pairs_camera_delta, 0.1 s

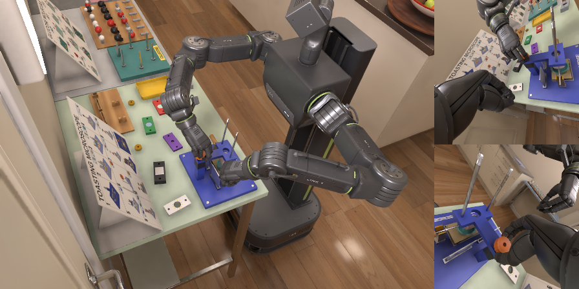R -53 29 1149, -6 65 76, 74 54 -40, 32, tips 13 15 104, 20 59 106, 5 60 105, -9 34 55, -18 33 50. L 40 108 1019, -7 64 76, 92 34 -20, 0, tips 12 -35 104, 20 -42 105, 5 -42 105, -8 -35 51, -18 -34 46. Base. Camera 1046, 6 -64 -76

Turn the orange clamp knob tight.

R: position x=-1 y=-1 z=+0 rotation rx=-0.8 ry=+9.7 rz=+12.2 grip=-8 thumb thumb_x=+0 thumb_y=+8 thumb_z=+0 index index_x=+0 index_y=-3 index_z=+0 middle middle_x=+0 middle_y=-4 middle_z=+0 ring ring_x=+0 ring_y=+0 ring_z=-1 little little_x=+0 little_y=+0 little_z=+0 | L: position x=+0 y=+0 z=+0 thumb thumb_x=+0 thumb_y=-4 thumb_z=-1 index index_x=-1 index_y=+3 index_z=-1 middle middle_x=+0 middle_y=+1 middle_z=-1 ring ring_x=+0 ring_y=+0 ring_z=+0 little little_x=+0 little_y=+0 little_z=+0 | base forward=+0 left=+0 turn_left=+0.0
